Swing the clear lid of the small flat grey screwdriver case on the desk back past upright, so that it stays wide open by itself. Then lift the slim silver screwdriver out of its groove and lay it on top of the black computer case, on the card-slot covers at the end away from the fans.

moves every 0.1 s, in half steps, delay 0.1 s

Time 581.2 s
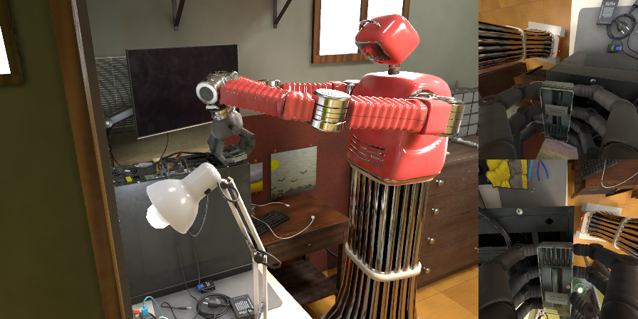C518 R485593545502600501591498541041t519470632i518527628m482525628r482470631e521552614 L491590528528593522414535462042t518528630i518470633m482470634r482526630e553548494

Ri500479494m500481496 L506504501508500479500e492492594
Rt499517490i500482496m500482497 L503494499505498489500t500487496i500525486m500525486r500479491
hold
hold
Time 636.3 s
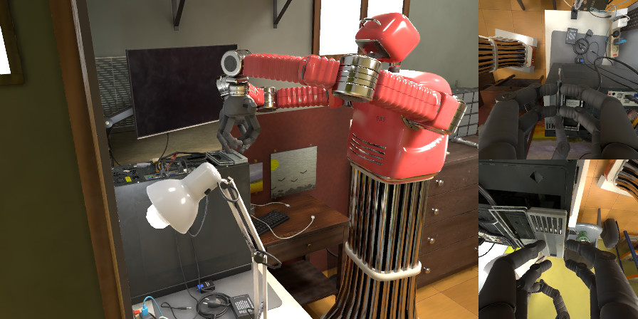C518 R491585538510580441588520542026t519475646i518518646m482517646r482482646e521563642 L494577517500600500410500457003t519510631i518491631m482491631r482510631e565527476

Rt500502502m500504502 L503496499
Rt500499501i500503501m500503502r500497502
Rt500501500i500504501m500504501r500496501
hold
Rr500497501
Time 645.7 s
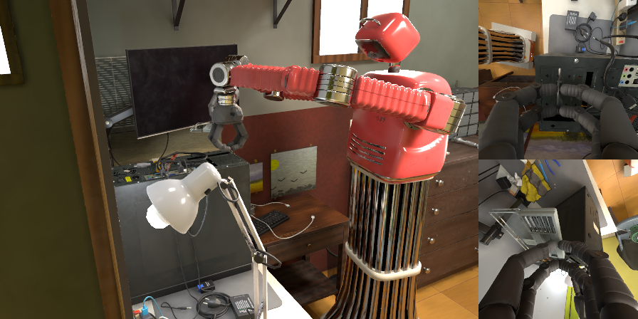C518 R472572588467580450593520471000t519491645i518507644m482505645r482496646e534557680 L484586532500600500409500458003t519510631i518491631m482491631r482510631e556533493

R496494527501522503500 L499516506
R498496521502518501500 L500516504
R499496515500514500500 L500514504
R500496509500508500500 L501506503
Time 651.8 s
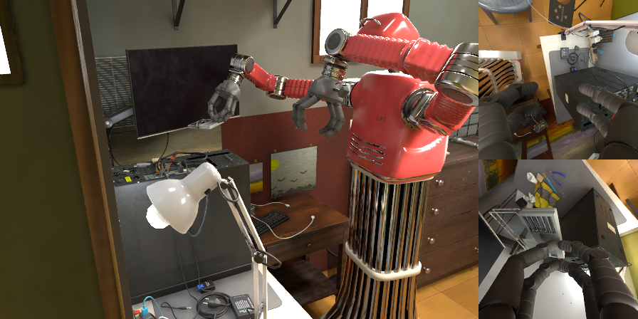C518 R471572595456580458585521451000t519491645i518507644m482505645r482496646e537556683 L545564500467594492409466476060t518538638i518462638m482462638r482538638e610522438

hold
hold
hold
R502498501
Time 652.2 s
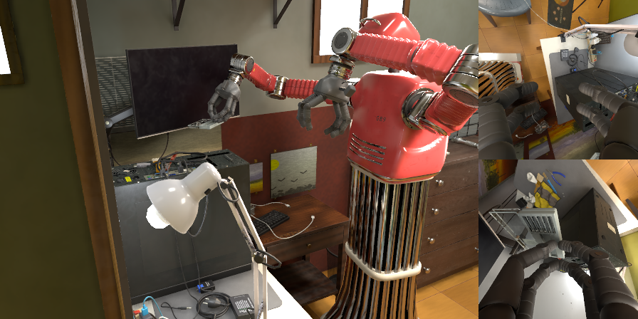C518 R471572595456580458585521451000t519491645i518507644m482505645r482496646e537556683 L547563498466594491409465477060t519538638i518462638m482462638r482538638e612523437

R502502501 L502504501
R502510501e496520498 L502510501e493522496
R502516501e496532496 L502516501e488538496
R501522498e496536496 L500522500e488544496
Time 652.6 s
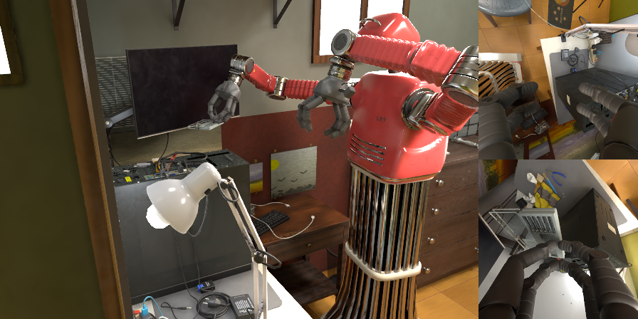C518 R471573595456580458584521451000t519491645i518507644m482505645r482496646e537558683 L547565499467594491409465477060t519538638i518462638m482462638r482538638e611525436

R501528498e495540497 L500528500e488546496
R502532501e496546498 L502534501e488550496
R504538502e496550498 L502540501e488556496
R502546501e496554500 L500546500e487560496
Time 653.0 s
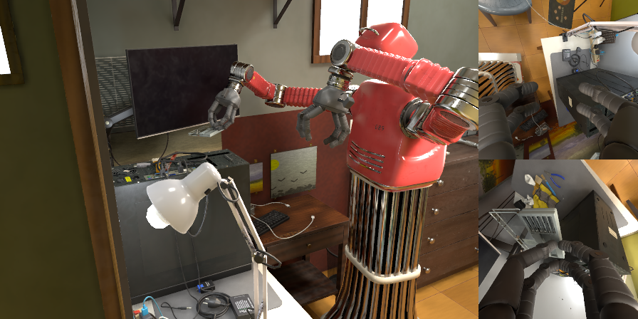C518 R470580595456580458585521451000t519491645i518507644m482505645r482496646e536567683 L547571499467594491409466477060t519538638i518462638m482462638r482538638e609535436

R500550500e496556500 L500550500501500498500e487562494
R500548500e496554500 L503548499e489560495
R502546501e494554499 L504546500e489558495
R502542501500500500500e494552499 L502544501e488556496
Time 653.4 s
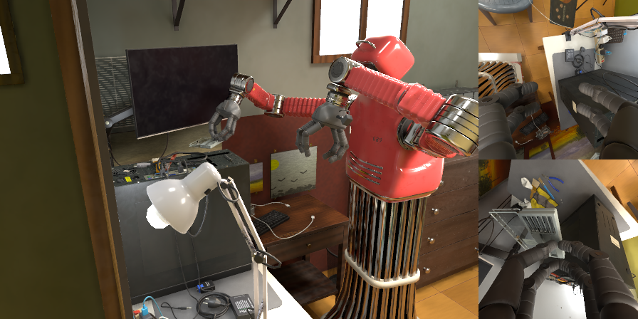C518 R470592595456580458585521451000t519491645i518507644m482505645r482496646e535579683 L547583498467594492409466477060t519538638i518462638m482462638r482538638e606548435

R502544501e494552499 L502546501e488556496
R502544501e494552499 L500544500e488556496
R502540501e494550499 L500540500e488552496
R502540501e494548499 L502540501e488550496
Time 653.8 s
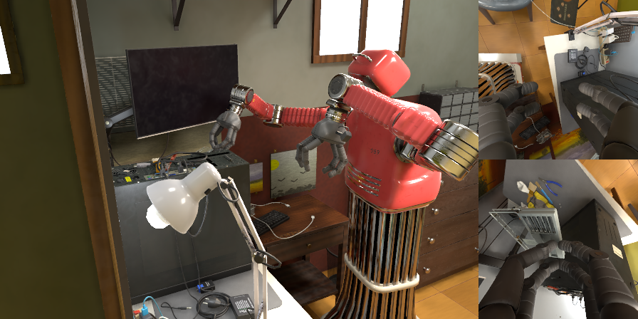C518 R470602595456580458585521451000t519491645i518507644m482505645r482496646e534591683 L547593498467594492409466477060t519538638i518462638m482462638r482538638e603560434

R503538499e494546499 L502538501e488548496
R503536499500500500500e494544499 L502536501e490546497
R502540501e494546499 L502540501e488550496
R502538501e494546499 L502540501e488550496
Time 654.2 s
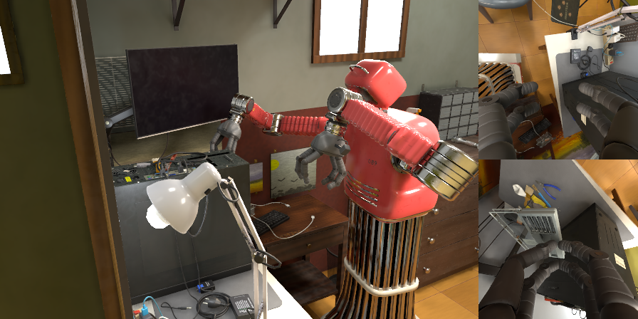C518 R470612595456580458585521451000t519491645i518507644m482505645r482496646e532601683 L547602498467594492409466477060t519538638i518462638m482462638r482538638e601571433

R502536501e494544499 L502536501e488546496
R502530501e492540498 L502532501e490542497
R502536501e492546498 L502538501e488548496
R500538500e492546498 L500540500e487550496
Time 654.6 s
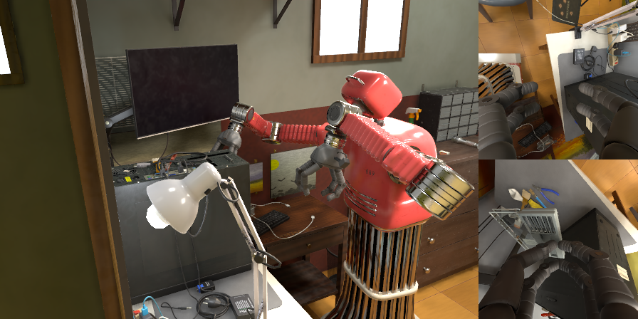C518 R470620595456580459585521451000t519491645i518507644m482505645r482496646e531611683 L547611498467594492409466477060t519538638i518462638m482462638r482538638e598581433

R500538500e493544501 L500538500e488546496
R503538499500500500500e491546500 L502538501e487548496
R504540500e489550499 L503538499e484552497
R502540501e491550500 L503540499e484552497
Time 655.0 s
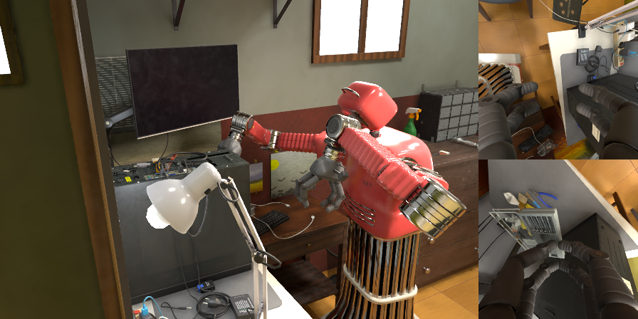C518 R470630595456580459585521451000t519491645i518507644m482505645r482496646e529622683 L547621498467594492409466477060t519538638i518462638m482462638r482538638e595592432

R502542501e491550500 L502542501e484552497
R502540501e491550500 L502542501e484550497
R502540501e489550499 L502542501e484550497
R500540500e489550499 L502540501e482550496
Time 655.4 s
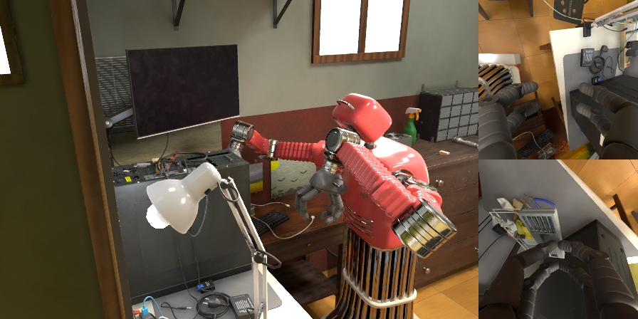C518 R470640595457580459585521451000t519491645i518507644m482505645r482496646e527633683 L547630498467594492409466477060t519538638i518462638m482462638r482538638e592603431

R502538501e489548499 L502538501e481550497
R502540501e489552499 L502542501501500498500e481552497
R502542501e489552499 L502544501e481552497
R502540501e489550499 L502542501e481552497
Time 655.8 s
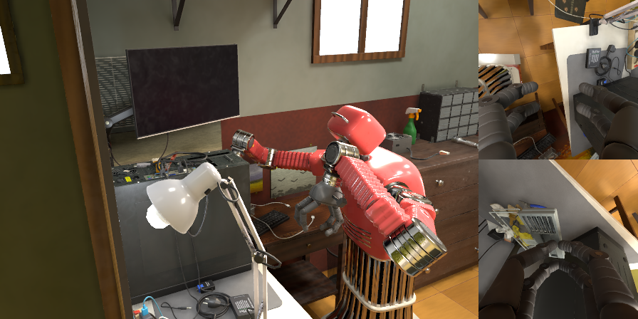C518 R470649595456580459585521451000t519491645i518507644m482505645r482496646e525644683 L547640498468594492409467477060t519538638i518462638m482462638r482538638e588614430

R502540501e489550499 L502540501e479552497
R503540499e489552499 L502542501e479552497
R503538499e487550498 L502538501e479548498
R503536499e487550498 L503538499e479548498
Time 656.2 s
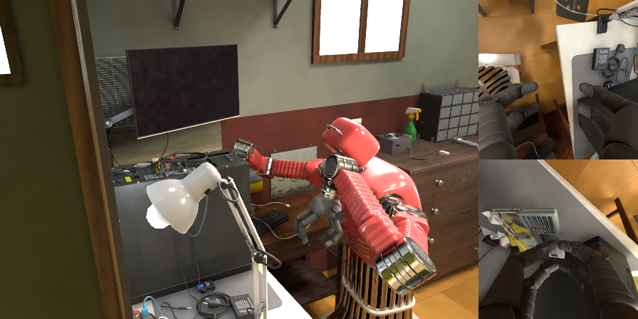C518 R470659595457580459585520451000t519491645i518507644m482505645r482496646e523655683 L547650498468594492409467477060t519538638i518462638m482462638r482538638e583626430

R502538501e487552498 L504540500499500502500e477552497
R502534501e487548498 L502536501e476548499
R504528502e486546497 L502530501e475542501
R504522502e487540496 L504524502e478536500
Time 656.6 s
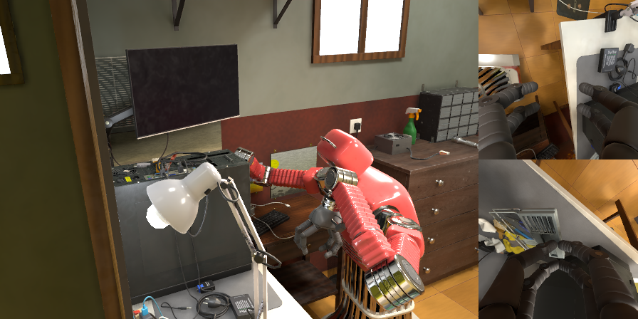C518 R470668595456580459585521451000t519491645i518507644m482505645r482496646e520666683 L547659498467594492409466477060t519538638i518462638m482462638r482538638e579636430

R503514499e489530495 L502516501e484528501
R504506500e495520497 L504508500e488520501
Re498512499 L504504500e491514500
hold
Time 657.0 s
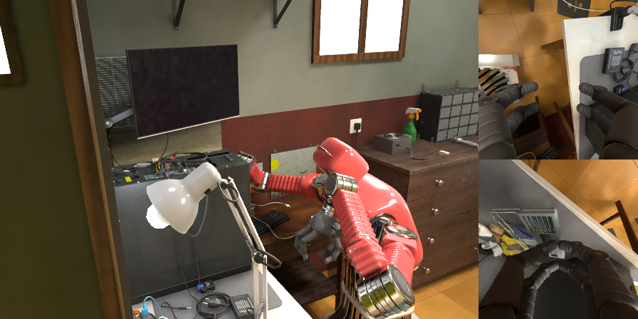C518 R471672595456580458585521451000t519491645i518507644m482505645r482496646e518673682 L547663498467594492409466477060t519538638i518462638m482462638r482538638e575642430

hold
R487496503499508502500
R472494506499516502500
R458490508500524500500
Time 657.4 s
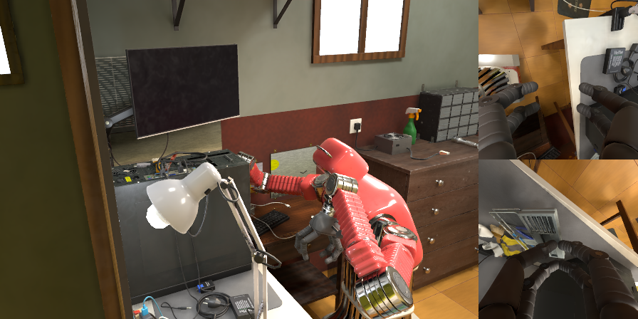C518 R469672595455579459583521449000t519491645i518507644m482505645r482496646e517673682 L547663498467594492409466477060t519538638i518462638m482462638r482538638e574643430

R448488510500530500500
R441490511502534501500
R438488512502536501500
R437488511500536500500
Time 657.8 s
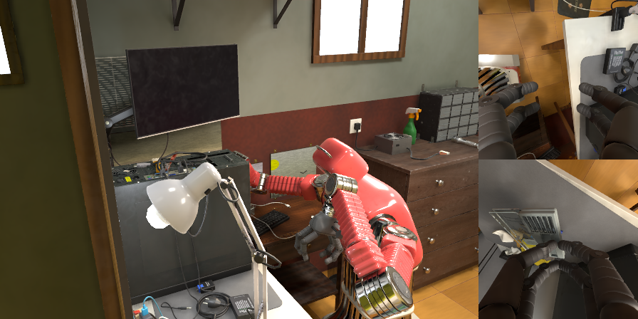C518 R458670598447580470570521432000t519491645i518507644m482505645r482496646e513672676 L547663498467594492409466477060t519538638i518462638m482462638r482538638e574643430

R432488511500536500500
R423488511499536502500
R415490509501536503500
R411496508502532501500
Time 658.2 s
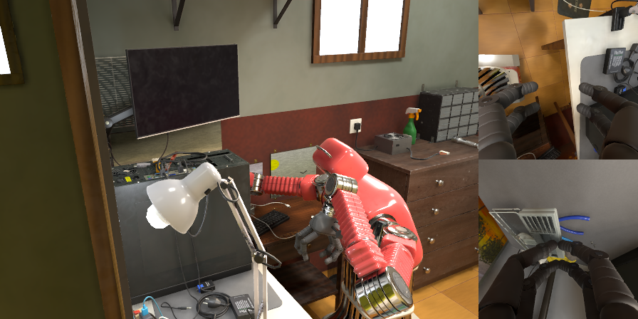C518 R442668601442580485550520416000t519491645i518507644m482505645r482496646e507669668 L547663498467594492409466477060t519538638i518462638m482462638r482538638e574643430

R410496507500530500500
R404496509499530502500
R405496507501528503500
R405496507501528503500
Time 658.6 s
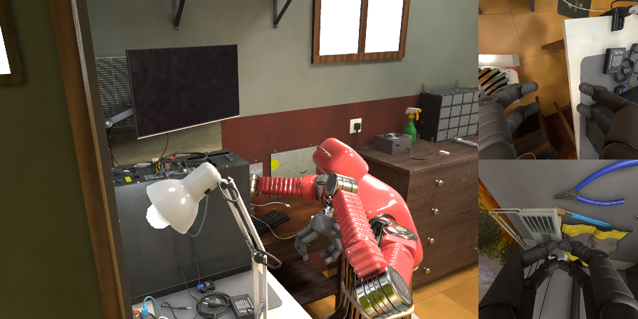C518 R422668603440580499528520406000t519491645i518507644m482505645r482496646e501665656 L547663498467594492409466477060t519538638i518462638m482462638r482538638e574643430

R408498506501526503500
R415502505501522503500
R422506504499520502500
R434508503499514502500
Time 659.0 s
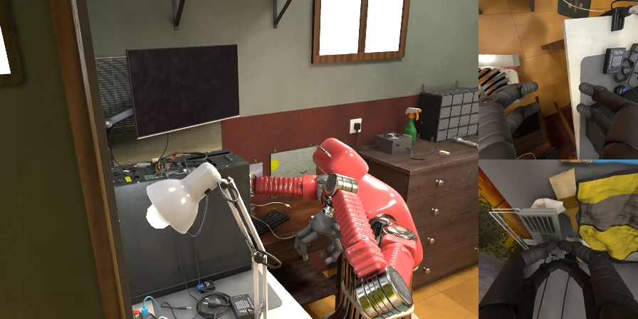C518 R401668605441580512510521403000t519491645i518507644m482505645r482496646e496658639 L547663498467594492409466477060t519538638i518462638m482462638r482538638e574643430

R443510503501510503500
R454510502501506503500
R467508499501504503500
R476506499
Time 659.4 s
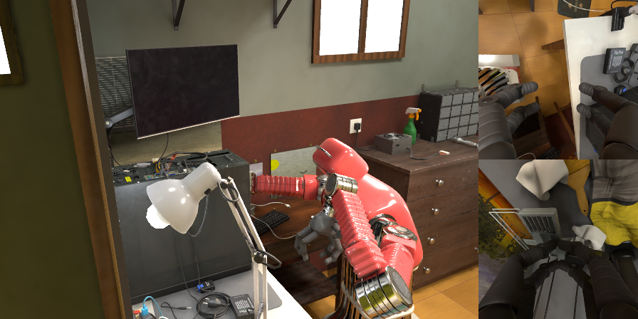C518 R389671606442580517501521402000t519491645i518507644m482505645r482496646e496650623 L547663498467594492409466477060t519538638i518462638m482462638r482538638e574643430

R487502500499502502500
hold
hold
hold
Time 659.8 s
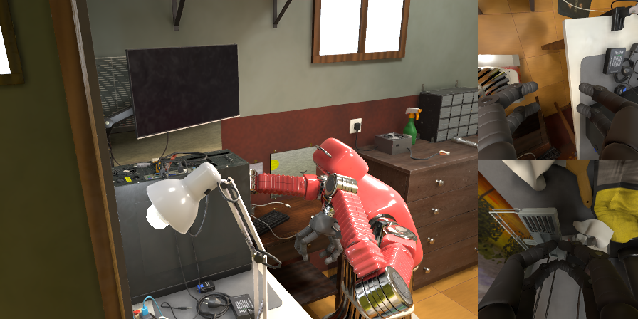C518 R385673606442580517499521402000t519491645i518507644m482505645r482496646e497644613 L547663498467594492409466477060t519538638i518462638m482462638r482538638e574643430

hold
hold
R502504501
R502512501
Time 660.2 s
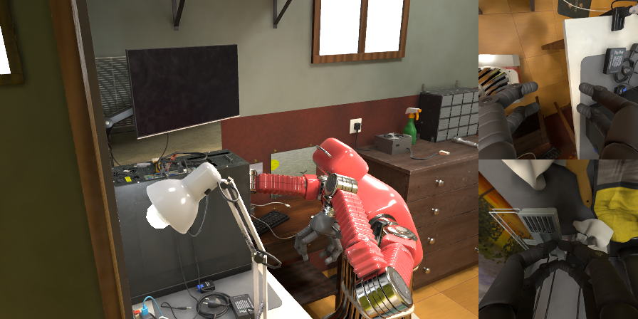C518 R385673605442579517499521402000t519491645i518507644m482505645r482496646e497644614 L547663498467594492409466477060t519538638i518462638m482462638r482538638e574643430

R502518501
R502522501
R503522499
R502518501
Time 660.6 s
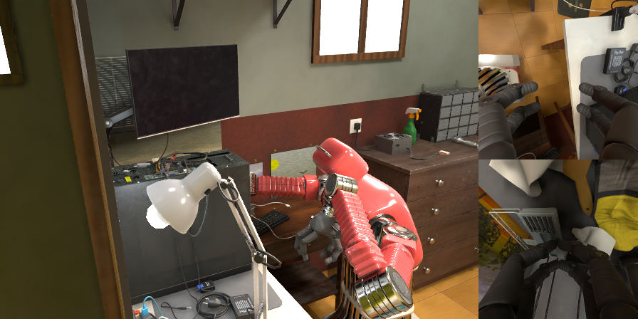C518 R385677605442579517499521402000t519491645i518507644m482505645r482496646e496649617 L547663498467594492409466477060t519538638i518462638m482462638r482538638e574643430

R502512501
R503506499
R502502501
hold
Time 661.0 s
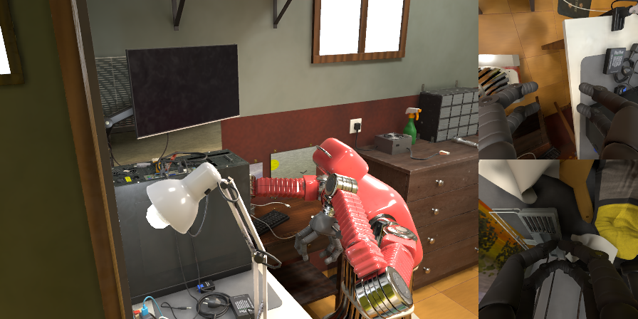C518 R385681605442579517499521402000t519491645i518507644m482505645r482496646e496652619 L547663498467594492409466477060t519538638i518462638m482462638r482538638e574643430

hold
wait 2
R503498499
R503502499
R502504501
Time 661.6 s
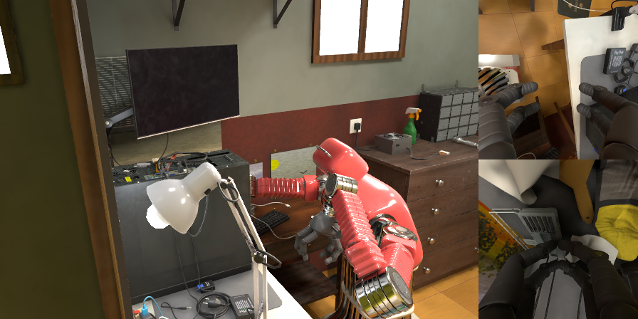C518 R385682605442579517499521402000t519491645i518507644m482505645r482496646e496653619 L547663498467594492409466477060t519538638i518462638m482462638r482538638e574643430

R502502501
R502500501
R502502501
R502496501
hold
